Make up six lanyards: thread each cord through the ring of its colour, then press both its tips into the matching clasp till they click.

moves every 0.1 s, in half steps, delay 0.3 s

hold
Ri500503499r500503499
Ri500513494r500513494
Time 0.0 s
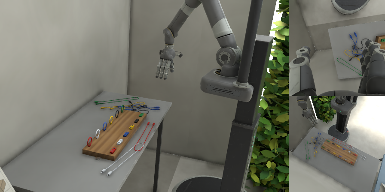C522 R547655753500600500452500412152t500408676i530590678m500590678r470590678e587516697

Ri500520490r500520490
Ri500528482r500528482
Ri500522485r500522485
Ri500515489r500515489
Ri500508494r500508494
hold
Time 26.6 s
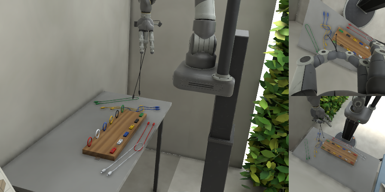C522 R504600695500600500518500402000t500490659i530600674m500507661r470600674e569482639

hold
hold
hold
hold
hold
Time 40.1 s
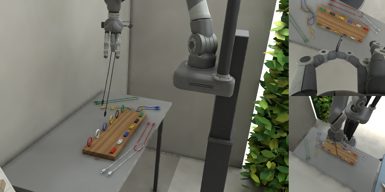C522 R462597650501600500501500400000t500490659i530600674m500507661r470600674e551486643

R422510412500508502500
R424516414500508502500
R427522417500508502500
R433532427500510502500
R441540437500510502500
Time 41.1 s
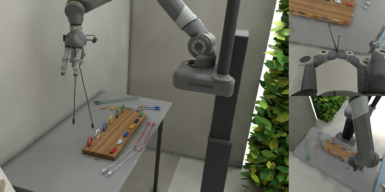C522 R422609605501600500483500401000t500490659i530600674m500507661r470600674e509507636

R496582526500508502500
R506586543500510502500
R514588555500510502500
R519590568500508502500
R524588573500508502500
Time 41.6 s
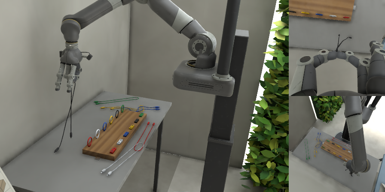C522 R417632606501600500473500404000t500490659i530600674m500507661r470600674e500518637

R525584578500510500500
R526584580500510500500e500538551
R526584582500510502500e502540552
R526582582500508502500
R526582580500508500500
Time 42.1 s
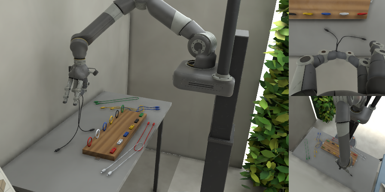C522 R422656626500600500464500407000t500490659i530600674m500507661r470600674e497526647

R526582580500510500500
R527580585500510500500
R527576586500508502500
R529574587501508502500
R527568585502510500500
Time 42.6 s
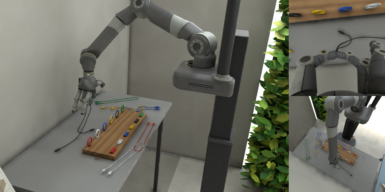C522 R430680648501600499456500410000t500490659i530600674m500507661r470600674e497539660

R526560580500510500500
R525554578500508500500
R522546571501506502500
R519538560501506502500e517536531
R517530551e518530527
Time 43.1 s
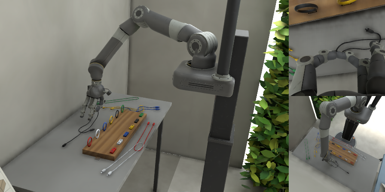C522 R437699672500600499448500415000t500490659i530600674m500507661r470600674e500553671

R516524547500504500500e515526522
R513518540500504500500e514520518
R510512529
R506506520502502500500
R504502511t500524480
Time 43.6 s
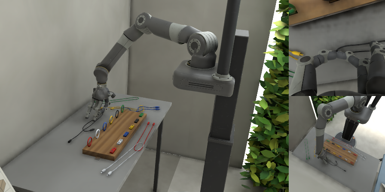C522 R442708688500600499444499417000t500490659i530600674m500507661r470600674e505563679

R501500504t500517486i500506496m500472476r500506496
Rt500502495i500513492m500493492r500513492
R500500500t500490499i500522485m500510499r500522485
Rt500489499i500519486m500514499r500519486
Rt500488501i500512490m500515501r500511491
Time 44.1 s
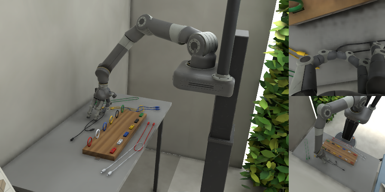C522 R443710691500600500443500418000t500490659i530601674m500507661r470601674e507565681

Rt500494501m500508501r500506495
Ri500504497m500502500
Ri500504496m500499500
Rt500501500i500503497
R500498500i500501499
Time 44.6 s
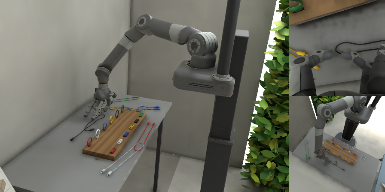C522 R443710692500600500443500418020t500478658i530622660m500521660r470624658e506565681

R500490500
R500482500
R500468500
R500458500
R500462500
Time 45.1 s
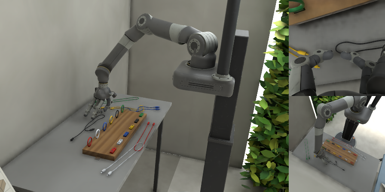C522 R443708692500600500443500418018t500478658i530625657m500520660r470625657e507564681

R500476500
R500488500
hold
hold
hold
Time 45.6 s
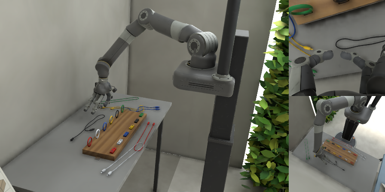C522 R443700691499600500443500418018t500479658i530625657m500520660r470625657e508557681

R499498494
R497492485498498500500
R491486467498490501500
R487484450498480501500
R485486435496468501500
R481488426493456503500
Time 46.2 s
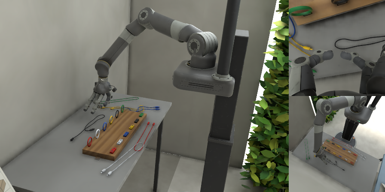C522 R443699690500600499444499417018t500479658i530625657m500520660r470625657e508556681

R482492420491450502500
R482496420491448502500
R482500420491446502500
R480500417490444500500e487524493
R480504419490446500500
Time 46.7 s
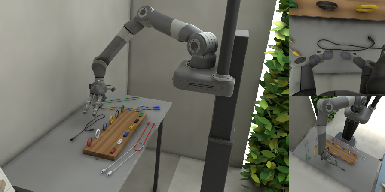C522 R439695674499600495470495405018t500479658i530625657m500520660r470625657e506553678

R482508422490448500500
R481516424492450498500
R484524428493456496500
R487530441495468497500
R489530458496480499500
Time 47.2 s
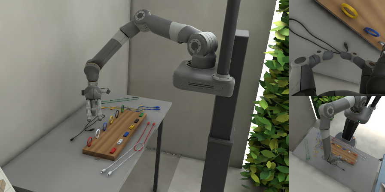C522 R434696649504599486526485405018t500479658i530625657m500520660r470625657e501559674

R494522474498490500500
R497514487
R499506496
R500502498
hold
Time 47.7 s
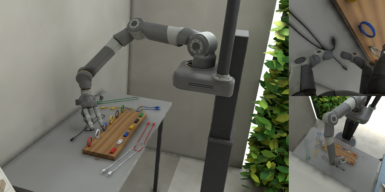C522 R430703635511598483551480416018t500479658i530625657m500520660r470625657e494569666

hold
R500494500
R500488502
R500478502501506502500
R502472500503514503500
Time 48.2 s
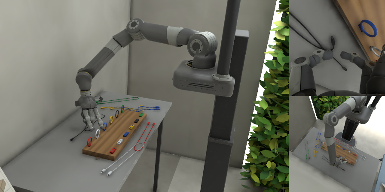C522 R430704634510598483551480416018t500479658i530625657m500520660r470625657e493570666

R502470500507526504500
R501476502511536505500e503456495
R500490502514542503500e497464485
R500504500514546503500
R500520502514542503500
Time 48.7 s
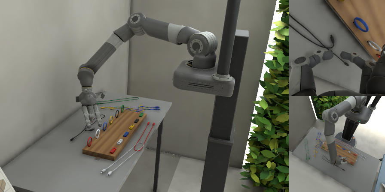C522 R430697634505599487538486409018t500479658i530625657m500520660r470625657e494562666

R500528500512538501500
R500532500508528500500
R500530502506518501500
R502522500504508501500
R502512500502502500500
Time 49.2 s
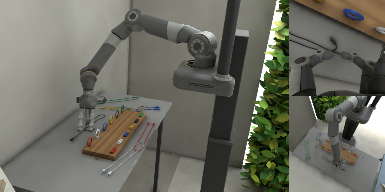C522 R430701635500600498500498400018t500479658i530625657m500520660r470625657e491557659

R500506500
hold
hold
hold
hold
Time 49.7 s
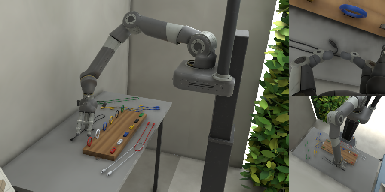C522 R430706635500600500494500400018t500479658i530625657m500520660r470625657e489559656

R500508500
R500518500
R500528498
R500534498500502498500
R500530500
R500522500t500504500m500496500
R500514500m500495500
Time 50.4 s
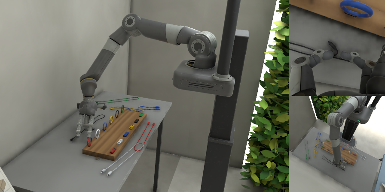C522 R430710635500600500494500400018t500479658i530625657m500520660r470625657e488563655

R500508500t500504500
Rt500504500m500495500
Rm500496500
Rm500496501
Rt500503501m500496501
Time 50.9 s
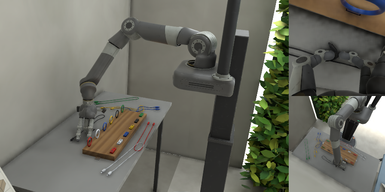C522 R430715635500600500493500400010t500482657i530625657m500515659r470625657e487567654

Rt500503501m500496501
R502504499t500504500m500495500
R502506499t500504500m500495500
Rt500504500m500495500
Rt500504500m500495500
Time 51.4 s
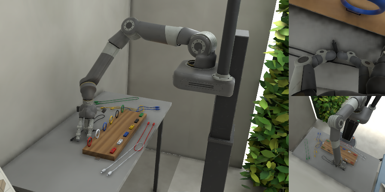C522 R430715635500600500493500400001t500486658i530625657m500510660r470625657e487567654

R502506499t500504497i500499501m500493496r500499501
R502502499t500513491i500494505m500478485r500496503
R502494500t500522484i500493506m500467472r500493506
R502476500t500523483i500493506m500466470r500492506
R500460500t500520487i500492506m500470476r500492506
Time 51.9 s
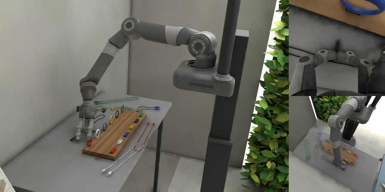C522 R430715635500600500494500400000t500488658i530624657m500507660r470625657e487567654

R500448500t500516489i500492506m500474481r500492506
R500444500t500513492i500492506m500478485r500492505
R500454500t500511493i500492505m500481488r500492505
R500470500i500492505r500492505
R500486500t500513492i500493504r500492505
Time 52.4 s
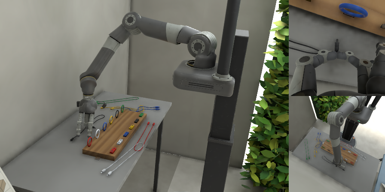C522 R430705635500600500494500400000t500489658i530613667m500507660r470613666e488560655

Ri500493504r500492505
Ri500494503r500491504
Rm500480486r500494503
R502500500t500514491i500497501m500479485r500496502
R503498507i500497501m500478484r500497501e507502514
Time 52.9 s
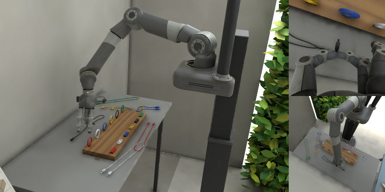C522 R430700635500600500494500400000t500488658i530602673m500507661r470601673e489554655

R507498516498500500500t500515490i500497501e512498519
R517498533496500499500i500497501e518496529
R527496552493502496500e529502550
R536496566484506490500t500513492m500480487
R541500578473510483500t500515490m500477483
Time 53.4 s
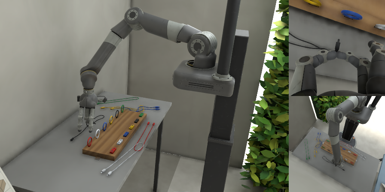C522 R431699636500600500494500400000t500488658i530597675m500507661r470594676e491554657

R542502584462512479500t500518488m500473480
R542502584456514477500t500519487m500472478r500501500
R542504582459510482500i500502499m500471477r500502499
R541506578466506488500t500519486i500503499r500504499
R536506566480504491500t500520486i500504498m500470476r500504498
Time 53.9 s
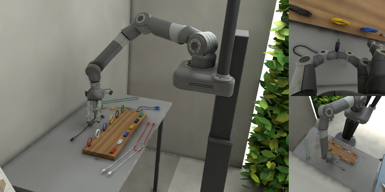C522 R442699657513596476484478404000t500488658i530595676m500507661r470594676e503562677

R529506552491502496500i500504498r500504498
R517506533497502497500t500520485m500469475
R508504518t500521485m500468474
R504502507t500521484
Rm500467473
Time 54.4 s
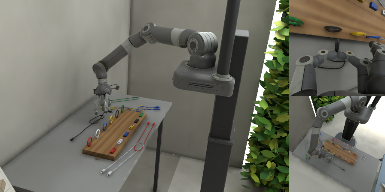C522 R452700674519587454477459412000t500489658i530599674m500507661r470599674e513577687

Rt500522483m500467472
Ri500499501r500499501
Rm500466471
R505502497500498498500t500523482m500465470r500498501
R513502497499498494500i500498501
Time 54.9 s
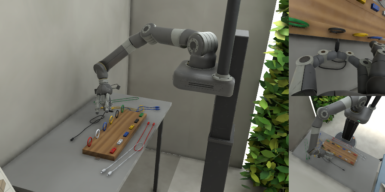C522 R452700676519587454476459412000t500489658i530600674m500507660r470600674e513578688

R522504495498498491500t500524482m500464469r500498501
R526506494498498491500t500524481i500498501m500464468
R529506490r500499501e508498508
R529504490t500525481i500498501m500463467r500498501e517490514
R529502492500500498500t500522483i500496501m500466471r500496501e517492514
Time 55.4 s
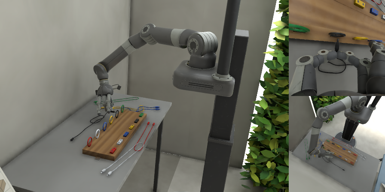C522 R456701675524585454476459412000t500489658i530598675m500507660r470598675e513579687

R527504492502500499500t500519486i500493503m500470476r500494502
R518510494509500498500t500516489i500492503m500474481r500492503
R511512496515500495500t500513491m500479485
R505512497518498494500i500499500m500479486r500499501
R502508500514500495500t500513491i500503499r500502499
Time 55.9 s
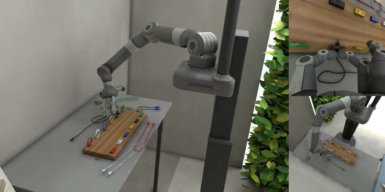C522 R464703673526586455475461411000t500489658i530592677m500507661r470593677e516577690

R498502500506500499500t500508494i500512495m500486490r500511495
R500500500502500500500t500498497i500517492m500501496r500521490
Rt500491499i500521488m500511499r500522488
Rt500490500i500521487m500513500r500520487
Rt500491501i500519487m500512502r500513491
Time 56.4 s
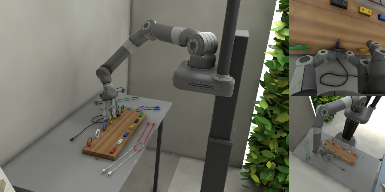C522 R464705673529589465474472407000t500488659i530595676m500507661r470595676e513573688

Rt500496501i500513490m500505501r500513490
Ri500507494
hold
Ri500504497
R502502500
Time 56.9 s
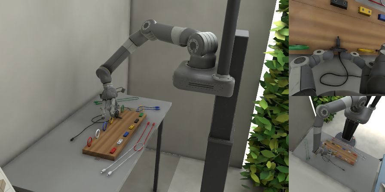C522 R465705673529589465474472407018t500478658i530623659m500520660r470622659e513573688

Ri500502498
R500500500
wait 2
R500494500
R500486500502500500500
R498478500507502506500
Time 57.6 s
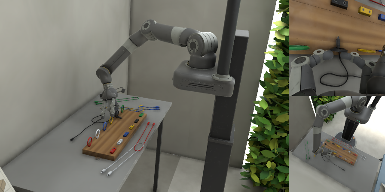C522 R465705673529589465474472407018t500478658i530625657m500520660r470625657e513573688

R496472501512504511500
R498472501514506518500
R498474500517506523500
R500474498519506523500
R503476497518504521500
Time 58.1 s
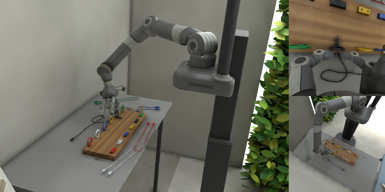C522 R464701673525592469474476407018t500478658i530625657m500520660r470625657e515566689

R518482492513502515500
R533490489508502510500
R535502490506504508500
R531514491509504506500
R518518492509504506500
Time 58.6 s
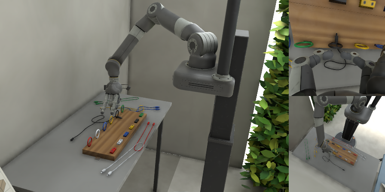C522 R465695672505599484474486405018t500478658i530625657m500520660r470625657e521548689

R507516496507504506500
R502508500
R500502502502500500500
hold
hold
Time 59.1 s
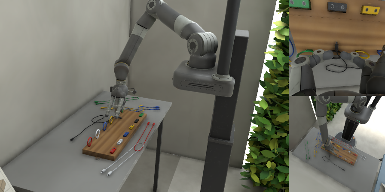C522 R471698670498600491470491405018t500478658i530625657m500520660r470625657e519541684

R500508498
R501518496502502500500
R501530494504502499500
R501536494504500499500
R503534497
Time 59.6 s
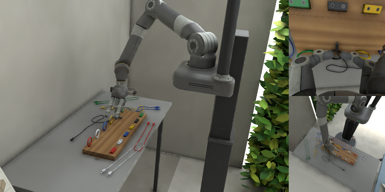C522 R471699670498600492470492405018t500478658i530625657m500520660r470625657e517542684

R502526499502500500500
R500516498
R499510498e496510501
hold
Rt500503501m500496500
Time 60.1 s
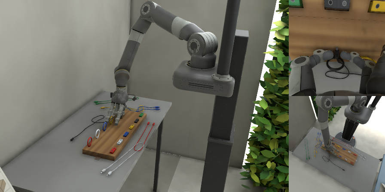C522 R472707669498600495469494405018t500478658i530625657m500520660r470625657e511547680

Rt500504501m500495500
Rm500495500
Rt500503501m500496500
Rt500502501
Rt500499501m500498499
